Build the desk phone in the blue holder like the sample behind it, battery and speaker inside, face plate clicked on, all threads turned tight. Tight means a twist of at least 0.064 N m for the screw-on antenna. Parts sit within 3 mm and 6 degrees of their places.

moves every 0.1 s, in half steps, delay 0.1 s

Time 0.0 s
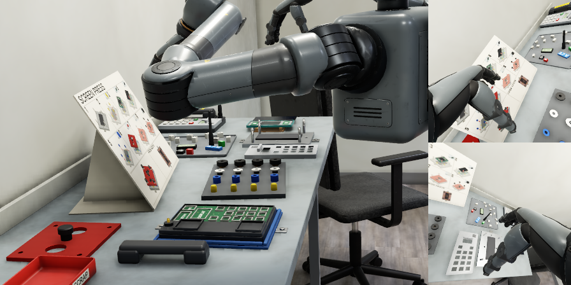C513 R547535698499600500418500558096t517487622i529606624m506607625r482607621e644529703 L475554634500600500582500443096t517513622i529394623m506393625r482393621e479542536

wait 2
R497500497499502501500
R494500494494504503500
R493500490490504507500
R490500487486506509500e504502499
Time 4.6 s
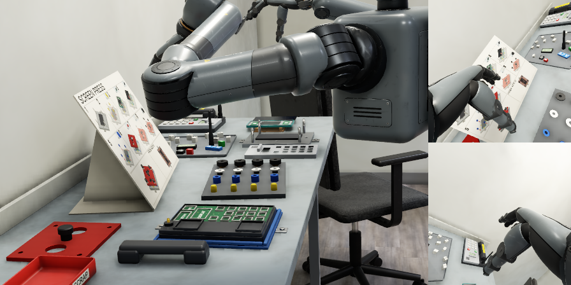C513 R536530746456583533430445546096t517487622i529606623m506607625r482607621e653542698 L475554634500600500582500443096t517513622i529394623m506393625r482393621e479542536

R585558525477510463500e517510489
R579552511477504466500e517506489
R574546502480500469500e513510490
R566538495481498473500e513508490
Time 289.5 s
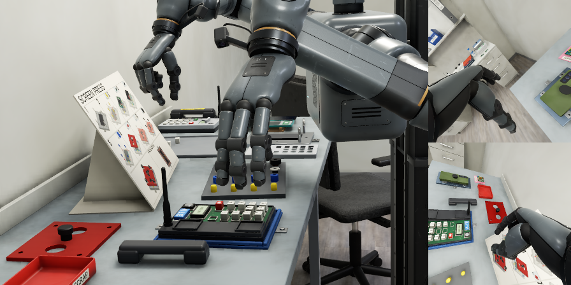C513 R468553601519598495422512438011t517527623i525566625m506544575r487540567e512507701 L509554449501600500540500592096t517513622i529394623m506393625r482393621e596554478

R437500615503522506500
R444500616503522506500
R451500618501522504500
R456500622503522506500
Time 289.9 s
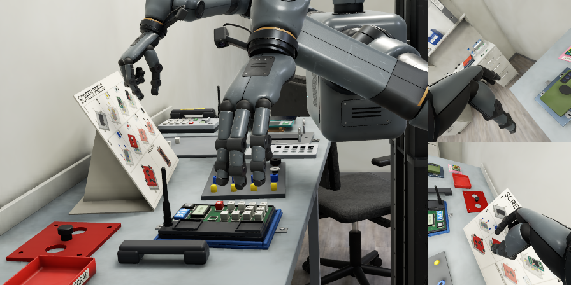C513 R455553626514599493413509452011t517527623i525566625m506544575r487540567e525508711 L509554449501600500540500592096t517513622i529394623m506393625r482393621e596554478

R461500625503524506500
R471500626503524506500
R480500626503524506500
R487500627503524506500
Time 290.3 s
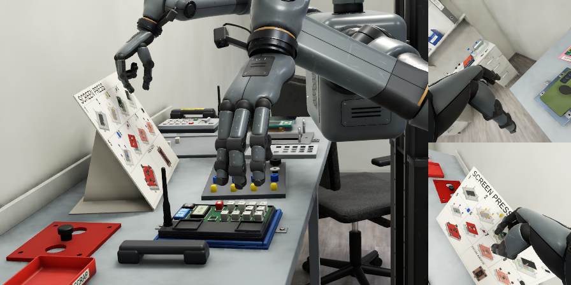C513 R447553653509599492405506468011t517527623i525566625m506544575r487540567e538510718 L509554449501600500540500592096t517513622i529394623m506393625r482393621e596554478

R494500629504524504500
R502500629504524504500
R511500629504524504500
R518498630504526504500
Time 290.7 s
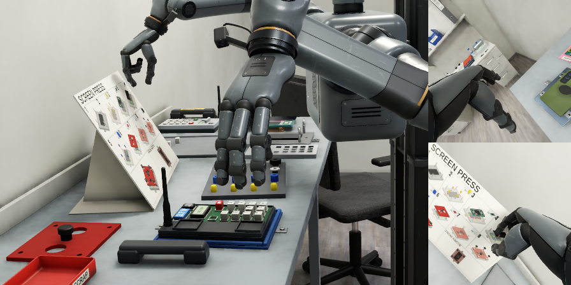C513 R446553681504600493401503486011t517527623i525566625m506544575r487540567e551509720 L509554449501600500540500592096t517513622i529394623m506393625r482393621e596554478

R525498626504524504500
R531500626504524504500
R534502626504524504500e554500497
R534500626506524503500
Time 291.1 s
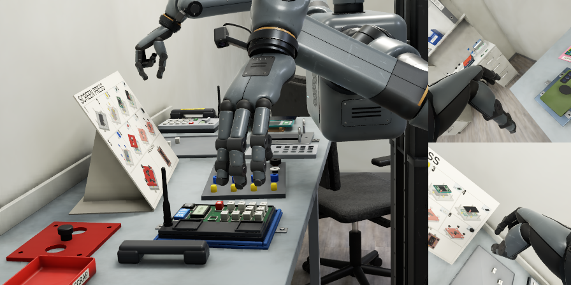C513 R452553708500600495400500504011t517527623i525566625m506544575r487540567e565507720 L509554449501600500540500592096t517513622i529394623m506393625r482393621e596554478

R532500624506522503500
R532508624506522503500
R531514617506522503500
R525528592504518501500
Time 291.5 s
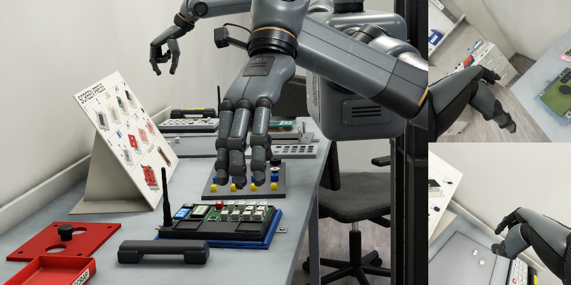C513 R459554735497600499402497521011t517527623i525566625m506544575r487540567e573508719 L509554449501600500540500592096t517513622i529394623m506393625r482393621e596554478

R517544565503514500500
R510552538501508501500
R506558523501504501500
R503560511
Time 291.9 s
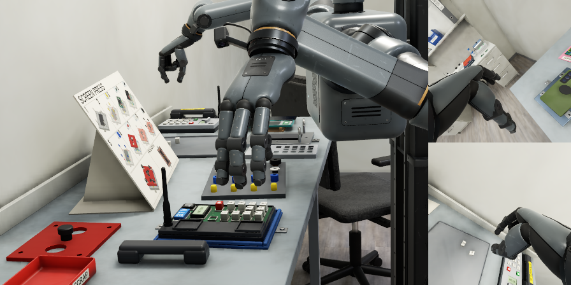C513 R462563748496600500404496529011t517527623i525566625m506544575r487540567e574507719 L509554449501600500540500592096t517513622i529394623m506393625r482393621e596554478

R501562504
R501564501
R500562500
R501564499
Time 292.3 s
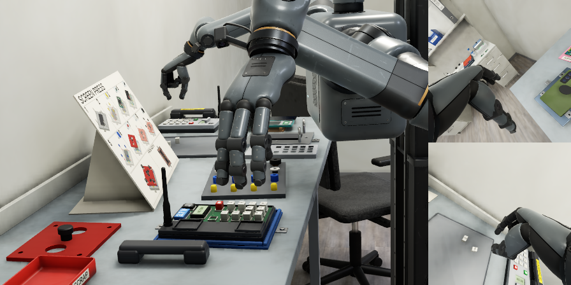C513 R462577749496600501404496529011t517527623i525566625m506544575r487540567e572508719 L509554449501600500540500592096t517513622i529394623m506393625r482393621e596554478

R501564499
R500562500
R501562501
R501560501
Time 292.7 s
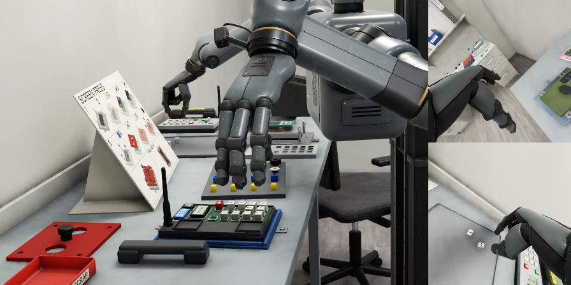C513 R462590749496600501404496529011t517527623i525566625m506544575r487540567e568509720 L509554449501600500540500592096t517513622i529394623m506393625r482393621e596554478

R501552499501502501500
R500530500
R500510500500500500500
hold
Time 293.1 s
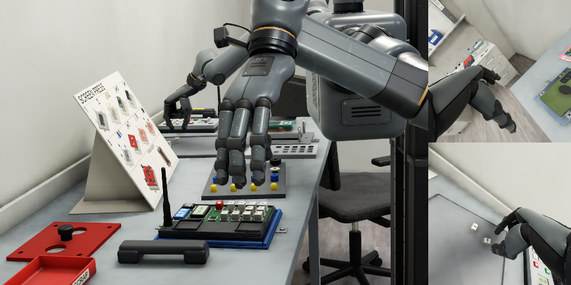C513 R462599749496600501405496530011t517527623i525566625m506544575r487540567e565511721 L509554449501600500540500592096t517513622i529394623m506393625r482393621e596554478

hold
hold
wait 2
R496514493
R493526487
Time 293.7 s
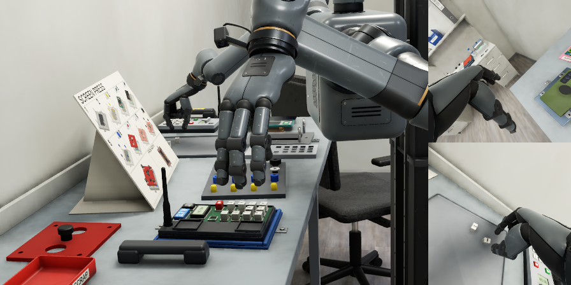C513 R462599749496600501405496530011t517527623i525566625m506544575r487540567e565511721 L509554449501600500540500592096t517513622i529394623m506393625r482393621e596554478

R494532489
R494528494
R497522497
R500518497
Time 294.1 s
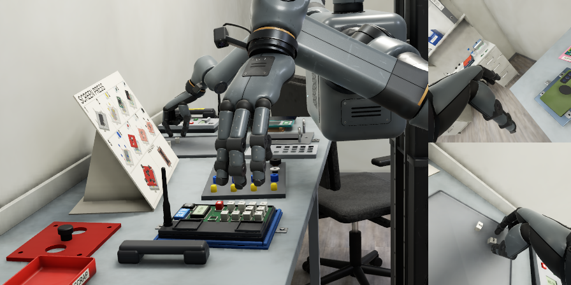C513 R461605747496600501405496530011t517527623i525566625m506544575r487540567e562512722 L509554449501600500540500592096t517513622i529394623m506393625r482393621e596554478

R503512500
hold
R500500500
hold
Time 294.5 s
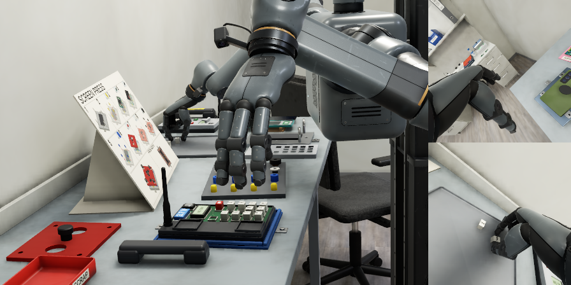C513 R461608747496600501405496530011t517527623i525566625m506544575r487540567e560513722 L509554449501600500540500592096t517513622i529394623m506393625r482393621e596554478

Rt500505500i500495500
hold
Ri500495500
Rt500504500i500495500
Rt500504500i500495500
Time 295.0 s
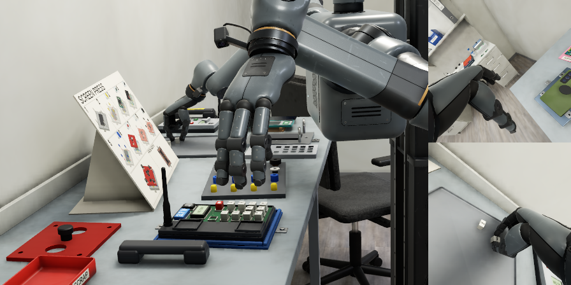C513 R461608747496600501405496530004t517532623i525561625m506544575r487540567e560513722 L509554449501600500540500592096t517513622i529394623m506393625r482393621e596554478

Rt500504500i500494500
Rt500502499i500497499
Rt501503499i500496498m500500498r500500498
Rm500500497r500500497
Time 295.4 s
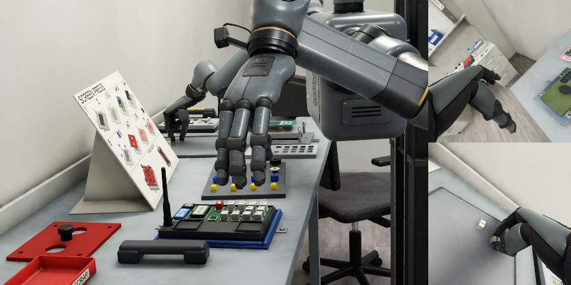C513 R461608747496600501405496530002t516533624i524558625m506544575r487540567e560513722 L509554449501600500540500592096t517513622i529394623m506393625r482393621e596554478

Rt501506499i500494499
Rm500500497r500500497
hold
hold
